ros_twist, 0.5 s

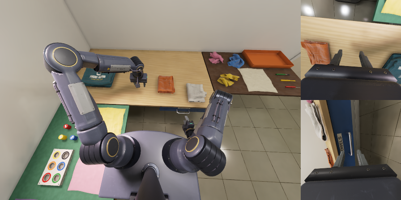R 333 -278 722, 87 0 -50, -50 0 -87, 38. L 512 104 933, 14 0 -99, -1 100 0, 54. Base. Head 3 60. Camera 39 3 1545, 49 3 -87, 5 -100 0

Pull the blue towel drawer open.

right_twist: {linear: {x: 0.046, y: -0.001, z: -0.030}, angular: {x: 0.00, y: 0.00, z: 0.00}}
right_gripper: {position: 0.035}
left_twist: {linear: {x: 0.000, y: 0.000, z: 0.000}, angular: {x: 0.00, y: 0.00, z: 0.00}}
left_gripper: {position: 0.054}
cmd_vel: {linear: {x: 0.000, y: 0.000}, angular: {z: 0.000}}
head: {pan: 0.00, tilt: 0.00}
